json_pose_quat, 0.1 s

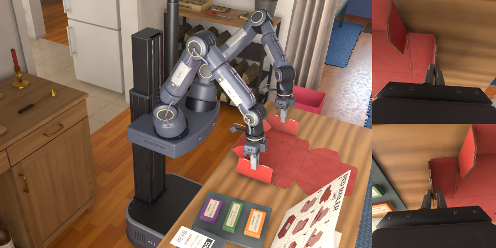R 489 -227 69, 14 2 -99, -2 100 1, 12. L 484 156 69, 14 -1 -99, -1 100 -1, 3. Base. Camera 783 -1352 990, -39 74 -55, 87 49 3
{"right": {"position": [0.489, -0.227, 0.069], "rotation": [0.069, -0.008, 0.998, 0.008], "gripper": 0.012}, "left": {"position": [0.484, 0.156, 0.069], "rotation": [0.070, -0.003, 0.998, -0.004], "gripper": 0.003}, "base": [0.000, 0.000, 0.000]}

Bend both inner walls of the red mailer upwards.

{"right": {"position": [0.489, -0.229, 0.067], "rotation": [0.069, -0.006, 0.998, 0.002], "gripper": 0.000}, "left": {"position": [0.484, 0.157, 0.068], "rotation": [0.071, -0.005, 0.997, -0.001], "gripper": 0.000}}
